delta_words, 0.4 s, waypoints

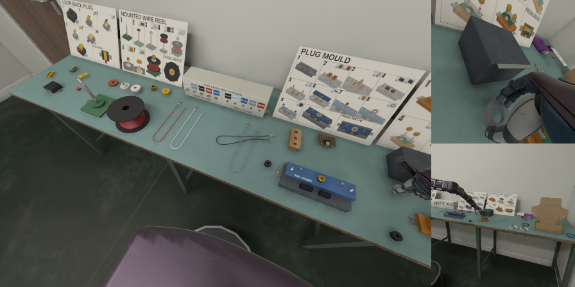R 635 556 175, 0 100 0, 98 0 18, 36, tips 13 13 104, 20 62 106, 5 61 105, -8 34 51, -18 33 46. Base. Camera 601, 0 83 55, 100 0 0

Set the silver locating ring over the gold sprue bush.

R left 16 up 45 near 57 ccw 17 close 15t500515497i499493498m500492497r500501498l500500499 B500501500
